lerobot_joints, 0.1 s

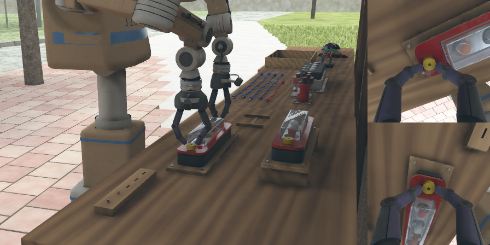R joints 84 33 -107 111 -72 -12 -14, 326 -225 86, 0 2 -100, -100 -3 0, 23, tips 0 -20 145, 0 19 146. L joints 98 -4 -130 86 -46 10 -118, 370 62 85, -1 -7 -100, -50 -86 7, 23, tips 0 21 146, 0 -19 146. Torso joints 639. Base. Camera 546 -1359 476, -20 94 -28, 98 21 0
{"right_j1.pos": 83.7, "right_j2.pos": 32.5, "right_j3.pos": -106.6, "right_j4.pos": 111.2, "right_j5.pos": -72.0, "right_j6.pos": -12.5, "right_j7.pos": -14.3, "right_grip.pos": 18, "right_thumb_x.pos": 0.0, "right_thumb_y.pos": -20.3, "right_thumb_z.pos": 145.1, "right_index_x.pos": 0.0, "right_index_y.pos": 18.9, "right_index_z.pos": 146.1, "left_j1.pos": 97.5, "left_j2.pos": -4.0, "left_j3.pos": -129.6, "left_j4.pos": 86.4, "left_j5.pos": -46.2, "left_j6.pos": 10.0, "left_j7.pos": -118.2, "left_grip.pos": 18, "left_thumb_x.pos": 0.0, "left_thumb_y.pos": 20.8, "left_thumb_z.pos": 145.7, "left_index_x.pos": 0.0, "left_index_y.pos": -18.6, "left_index_z.pos": 145.9, "t1.pos": 638.9, "forward.pos": 0.0, "left.pos": 0.0, "turn_left.pos": 0.0}

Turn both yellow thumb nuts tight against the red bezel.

{"right_j1.pos": 91.3, "right_j2.pos": 35.3, "right_j3.pos": -110.0, "right_j4.pos": 118.3, "right_j5.pos": -71.3, "right_j6.pos": -8.4, "right_j7.pos": -9.9, "right_grip.pos": 23, "right_thumb_x.pos": 0.0, "right_thumb_y.pos": -26.9, "right_thumb_z.pos": 145.1, "right_index_x.pos": 0.0, "right_index_y.pos": 25.5, "right_index_z.pos": 146.1, "left_j1.pos": 101.8, "left_j2.pos": 0.4, "left_j3.pos": -126.6, "left_j4.pos": 92.9, "left_j5.pos": -49.0, "left_j6.pos": 10.4, "left_j7.pos": -117.8, "left_grip.pos": 23, "left_thumb_x.pos": 0.0, "left_thumb_y.pos": 26.9, "left_thumb_z.pos": 145.2, "left_index_x.pos": 0.0, "left_index_y.pos": -25.7, "left_index_z.pos": 145.5, "t1.pos": 639.8, "forward.pos": 0.0, "left.pos": 0.0, "turn_left.pos": 0.0}
